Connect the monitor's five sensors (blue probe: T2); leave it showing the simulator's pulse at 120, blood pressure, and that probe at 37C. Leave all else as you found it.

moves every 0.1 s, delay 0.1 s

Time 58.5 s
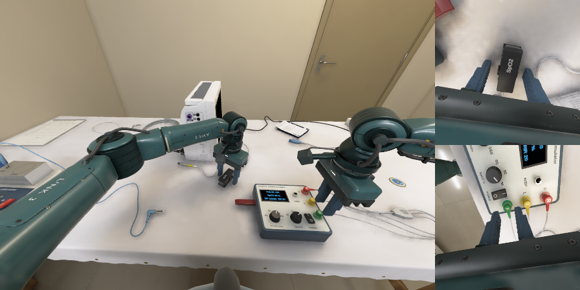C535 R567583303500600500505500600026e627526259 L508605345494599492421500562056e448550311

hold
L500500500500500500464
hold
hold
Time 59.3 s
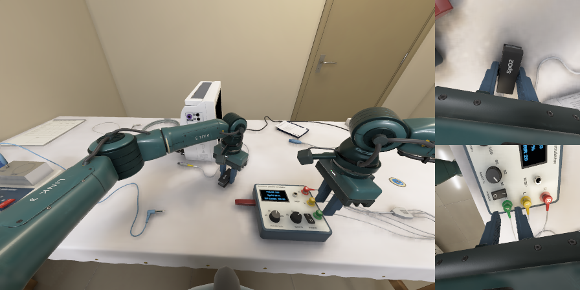C535 R567583303500600500505500600026e627526259 L508605345494599492421500562031e448550311

hold
R500489500 L500488499500498500500
R498480501500501502475 L499479498500494500500
R493486506501506511500 L497482493500484500500
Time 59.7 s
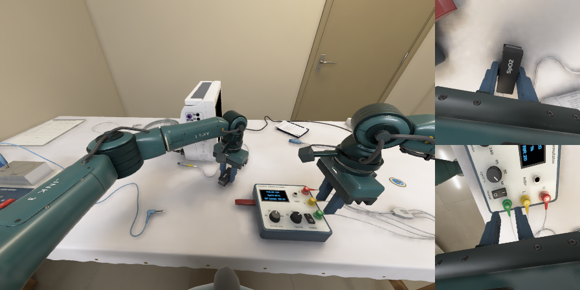C535 R566579303499600501505500600025e627525258 L508600345494599492419500558031e447547312

R487499511502510520500 L495494488499474499500
R484508513503513524500 L494499486499469499500
R484512513504513525500 L494500486500467500500
R487516511505511521500 L495500486500467500500
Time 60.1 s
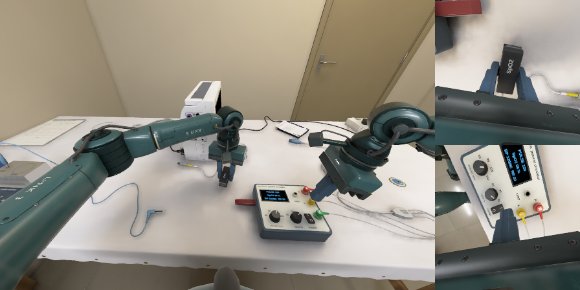C535 R560581308468594508523500597000e631532251 L505599339498600490402500519030e441548311

R491520509505508516500 L495501486499467499500
R494521505503504509500 L494501486499467499500
R498521502501502503500 L494500486499467500500
R500518500e499500502 L494500486499467500500
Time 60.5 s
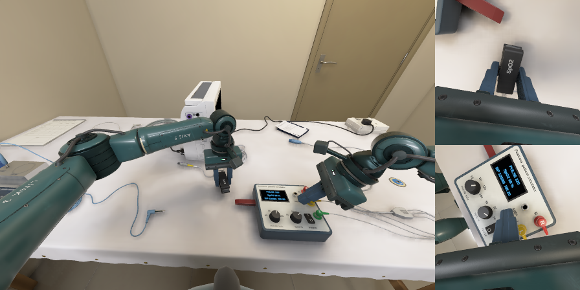C535 R558590311455588515530499595000e633537247 L503599333503599490404500471030e433550311

R500513499 L494500486500466499500
R500506500 L494500486500467499500
L495500487499468500500
L495501488499467500500
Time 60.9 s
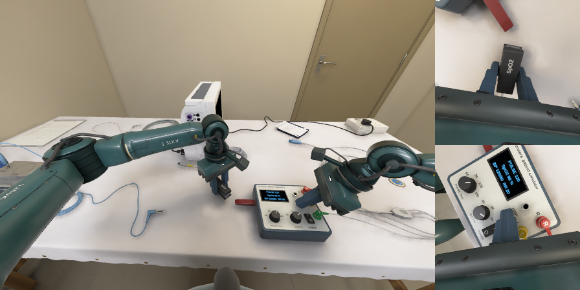C535 R558592311455588516530499595000e633536248 L500599327508599493434500425030e426552309

L494501488499467499500
L494500487499467499500
L494500487499468500500
L497503489499470500500
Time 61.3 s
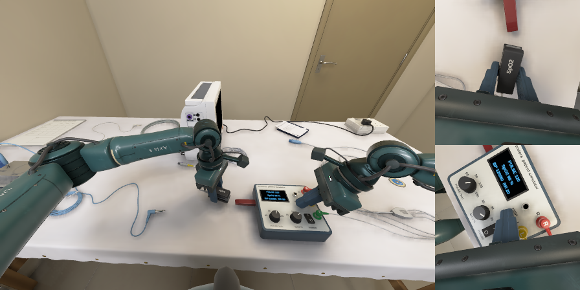C535 R558592311455588516530499595000e633536248 L498599322510599497472500404030e421553308

L501506490499474500500
L507510494500484500500
L511512498
L509509500
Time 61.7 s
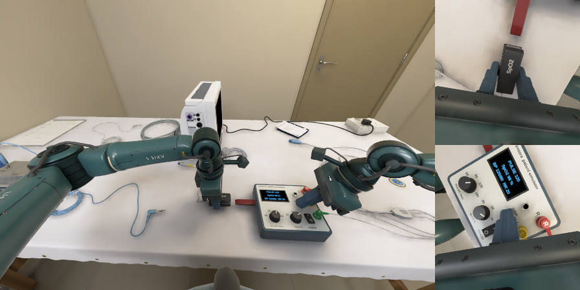C535 R558592311455588516530499595000e633536248 L500603319510599500496500400030e422555308

hold
hold
hold
L503500501
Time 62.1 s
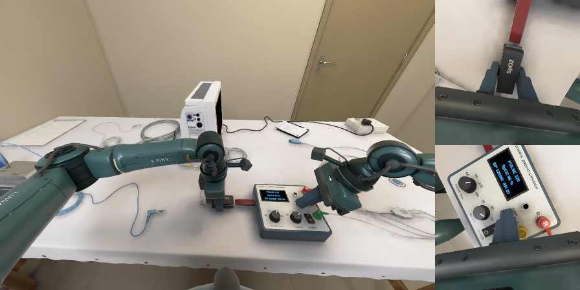C535 R558592311455588516530499595000e633536247 L501604319510599500496500400030e423556308

L507500501
L509500501
L509501500
L511500500
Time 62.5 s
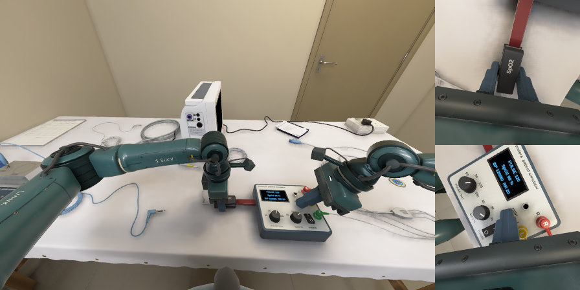C535 R558592311455588515530499595000e633536247 L504605319509600500496500400030e426556309

L510500500
hold
hold
hold
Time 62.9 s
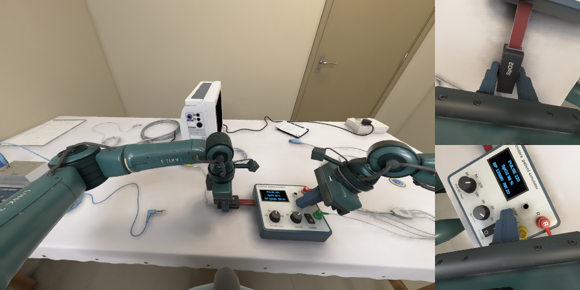C535 R558592311455588515530499595000e633536247 L505605319509600499496500400030e428556309

L510498500
L516498500
L518498499
L515497499
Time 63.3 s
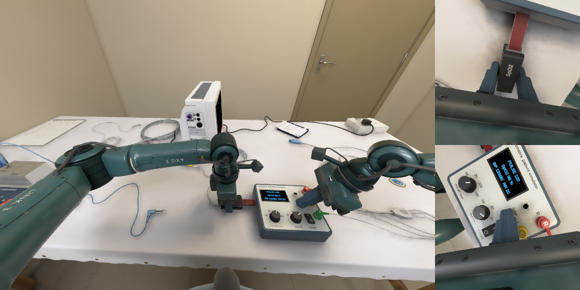C535 R558592311455588515530499595000e633536247 L509605319509600499496500400030e432556310

L510497500
hold
hold
L504498500500500498519
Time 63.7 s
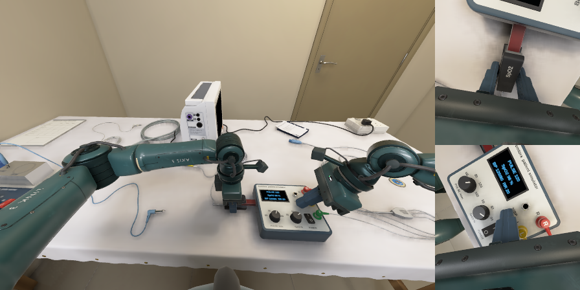C535 R558592311455588515530499595000e633536247 L511605319509600499496500400030e433556310

hold
hold
L500500501
R499504499 L500498501
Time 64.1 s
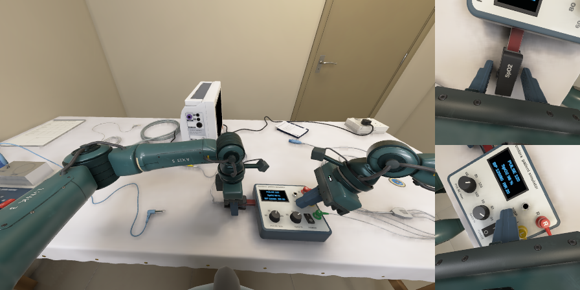C535 R558592311455588516530499595000e633536248 L512605319510599499496500400049e433556310

R499494500 L499488501
R495483504500500502528 L494476501501501500500
R479480516502502507500 L479470502501507502500
R463486528504505513500 L463471504500514503500
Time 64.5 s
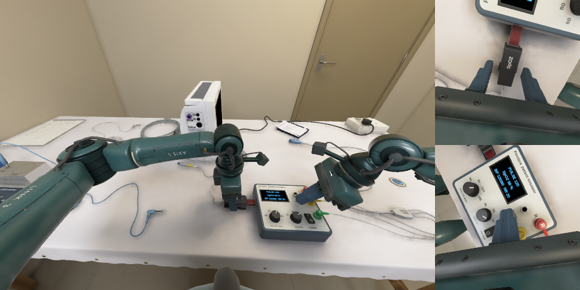C535 R552586316449584518533500595012e632535250 L506594319509600500489501401049e430551310

R452492535506506516500 L449479506500520505500
R449494537507507517500e484497536 L441486506501523506500
R447497536506507516500e479497540 L439490507502524506500
R447498535506507514500 L439490507502524505500
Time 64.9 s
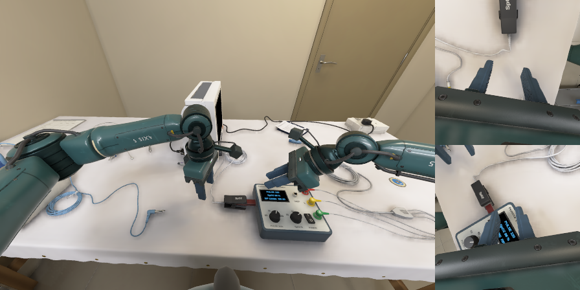C535 R533584330435570529541500591028e625533266 L484588321502600499461500408049e412546305

R446500533506508511500 L438490508503525505500
R446502531505508508500 L438490508503525505500
R445504528503508506500 L440491508503525505500
R445505526502508504500 L440490508504525505500
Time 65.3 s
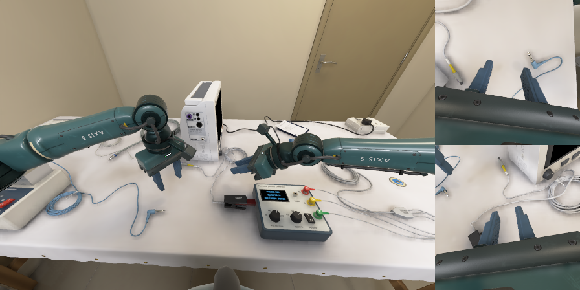C535 R506585344431559542552500586028e610532284 L455583325496600505427501432049e393544293

R444505526502508503500 L439490508504525505500
R445506526502509503500e454527532 L439490509505525504500
R450508525502508502500e455526526 L439489509505525503500
R458510522502507502500 L441490508505524503500
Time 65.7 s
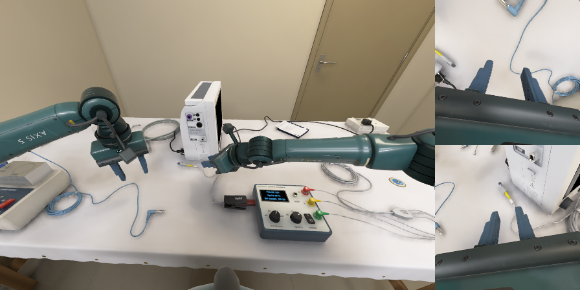C535 R484588355434556550561500580028e591541298 L429579328496599513407501463049e378542276

R468516518 L448491507504522503500
R477519515501502501500e473518508 L457491507504519503500
R485520512e480513505 L469495505502513502500
R490517509501501500500 L481497503501508501500
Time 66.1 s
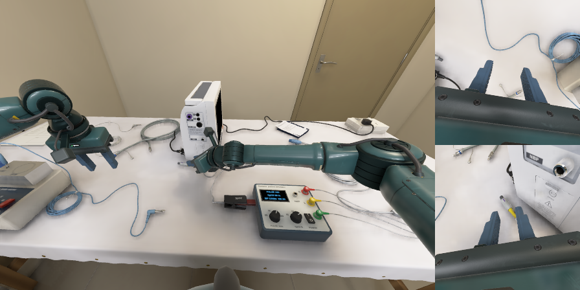C535 R475596361435554553563500578028e578549303 L412576330498598519401500486049e371541263

R495511505 L492499501
L498499500
hold
hold
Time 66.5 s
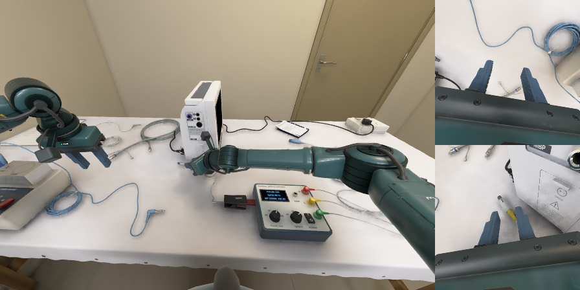C535 R474597362435554553563500577028e576551303 L411575330498598519401500488049e371542262

hold
R499502502
R498503503
R498504504
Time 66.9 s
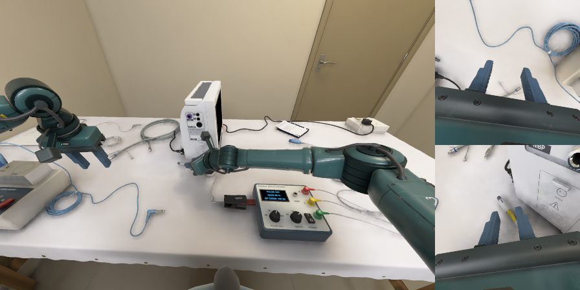C535 R473598362435554553563500577028e576551303 L411575330498598519401500488049e371542262

R498504504
R498504504
R498504503
R498504503
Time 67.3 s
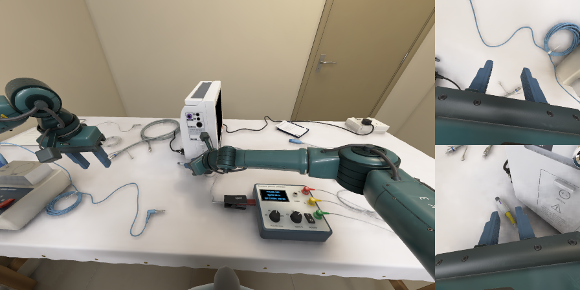C535 R473600364435554553563500577028e574552303 L411575330498598519401500488049e371542262

R497504503
R498504503
R499505502
R500506500
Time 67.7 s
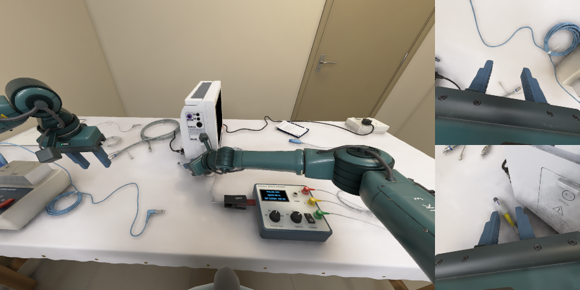C535 R472602365435554553563500577028e572553303 L411575330498598519401500488049e371542262

R500505500
R500506500
R500500500
hold
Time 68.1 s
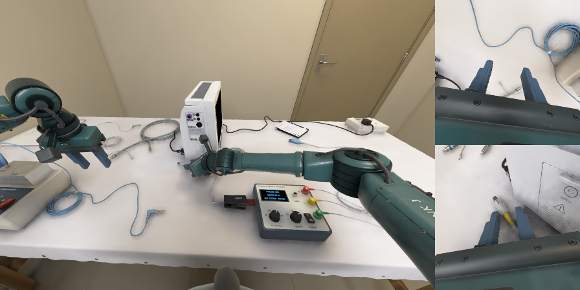C535 R472602365435554554563499577028e573554303 L411575330498598519401500488049e371542262

hold
hold
hold
hold
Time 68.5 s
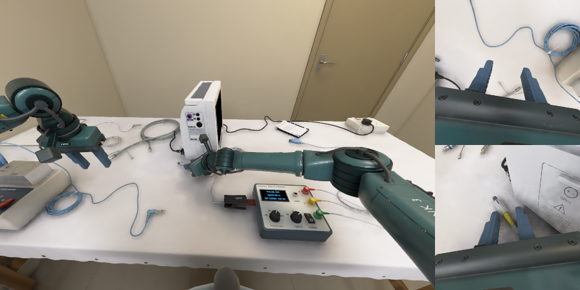C535 R472602365435554553563499577028e573554303 L411575330498598519401500488049e371542262

R500500500500500500472
hold
hold
hold
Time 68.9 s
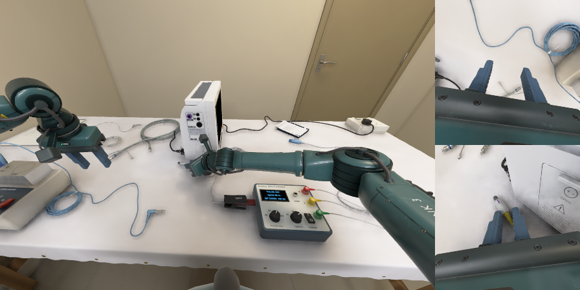C535 R472602365435554553563499577009e573554303 L411575330498598519401500488049e371542262

hold
hold
hold
hold
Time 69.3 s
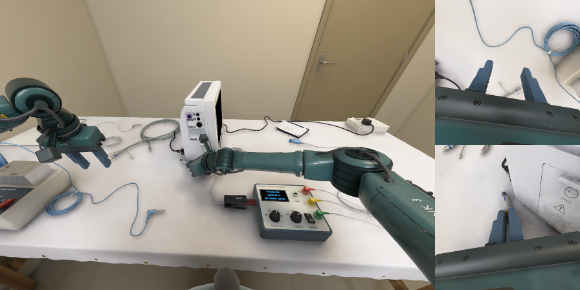C535 R472602365435554553563499577006e573554303 L411575330498598519401500488049e371542262

R508495491
R517489482
R527484478499501500500
R534484479499502500500e539492488
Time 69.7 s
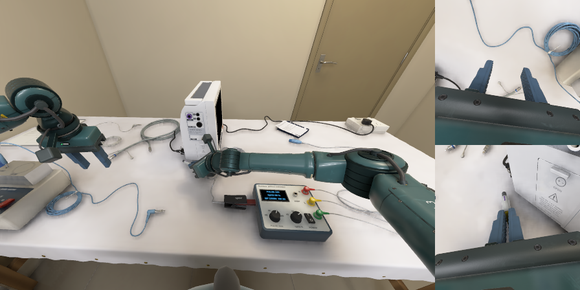C535 R479598359436554554564500577006e582553301 L411575330498598519401500488049e371542262

R540486484500503500500e541490485
R544488489500504500500e540493482
R546491494499505500500e538493480
R547492498500506500500e535491479
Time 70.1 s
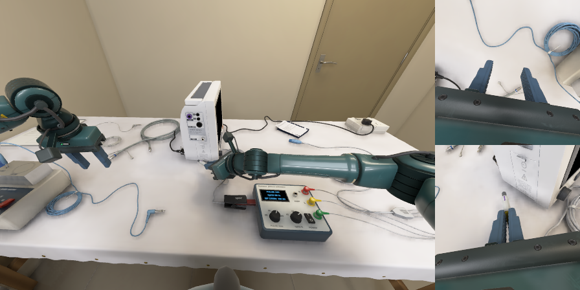C535 R500592353439554558569500572006e599550293 L411575330498598519401500488049e371542262

R547494502500507500500
R547496507500508500500
R547499513500510500500
R546500517500511500500e518497483
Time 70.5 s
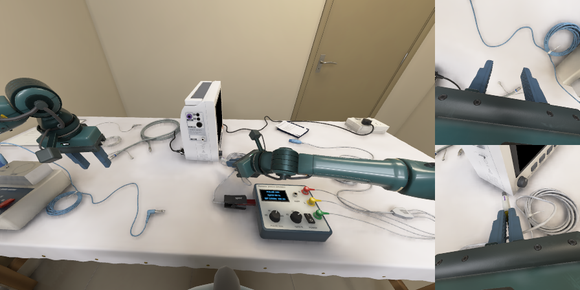C535 R517591356446554564577500564006e611549284 L411575330498598519401500488049e371542262

R545501521500512500500e514497486
R544503523500513500500e511501488
R540508527500512499500e505504494
R536511531500512499500e500503500
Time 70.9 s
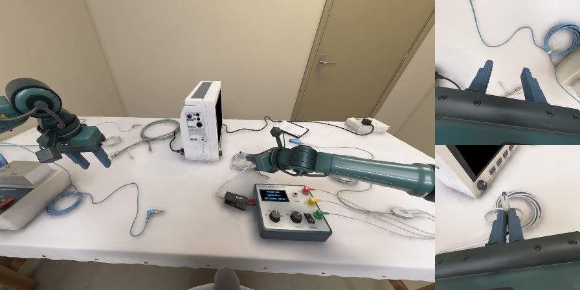C535 R536592366458554573587500549006e616549279 L411575330498598519401500488049e371542262

R529514533500511500500e494506506
R523517533500509500500
R515519526500505500500
R509517516500503500500
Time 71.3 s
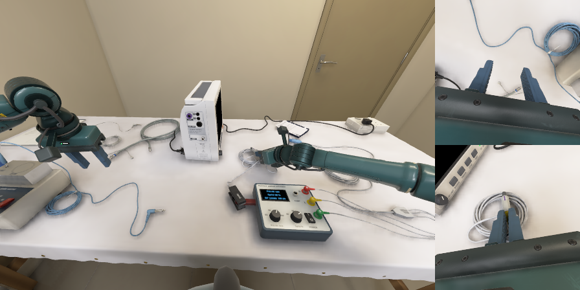C535 R547599380468554578593500538006e613551282 L411575330498598519401500488049e371542262

R504510508
R503511502
hold
hold
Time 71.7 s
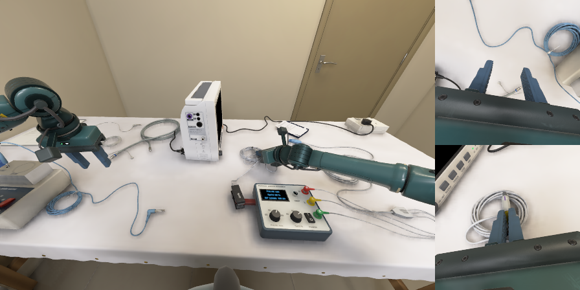C535 R547599381468553579593500537006e612553283 L411575331498598519401500488049e371542262

R498501498498498499500
R494493497498496499500
R485485494499492499500
R476481492500489500500
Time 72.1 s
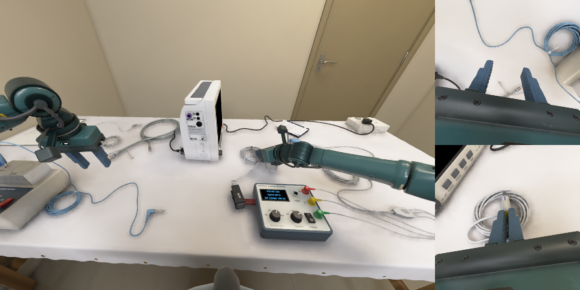C535 R544596380464554576590500543006e612549283 L411575330497598519401500488049e371542262

R471489490500486500500e495480506
R469496490500485500500
R470498490500485500500
R471499489499485500500
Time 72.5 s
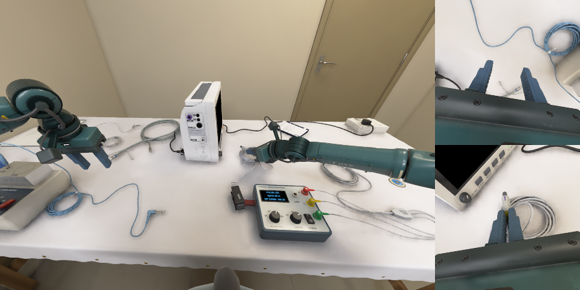C535 R531594376449554567579500561006e609542287 L411576330497598519401500488049e371542262

R478498492500489500500
R486498495500493500500
R492500497500496501500
hold
